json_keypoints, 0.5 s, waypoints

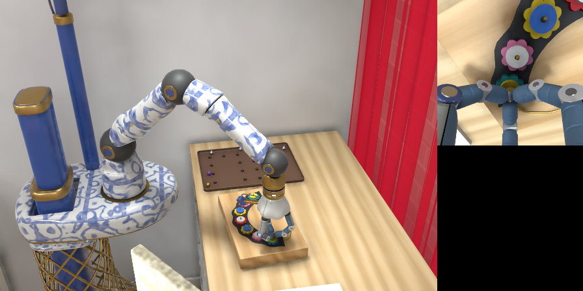R 494 -297 906, 1 1 -100, 76 65 1, 8, tips 0 -12 132, 11 6 132, -10 6 133. Base. Camera 245 -1366 1871, 8 85 -52, 99 -12 -4
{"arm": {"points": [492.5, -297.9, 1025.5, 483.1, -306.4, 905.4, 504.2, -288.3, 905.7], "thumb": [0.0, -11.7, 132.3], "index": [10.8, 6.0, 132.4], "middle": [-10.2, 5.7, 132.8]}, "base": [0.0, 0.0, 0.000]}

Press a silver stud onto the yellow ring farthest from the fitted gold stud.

{"arm": {"points": [492.4, -297.8, 1018.1, 486.0, -303.8, 898.0, 501.2, -290.8, 898.2], "thumb": [0.0, -7.1, 129.3], "index": [3.6, 2.3, 127.5], "middle": [-3.2, 0.8, 126.8]}, "base": [0.1, 0.0, 0.000]}
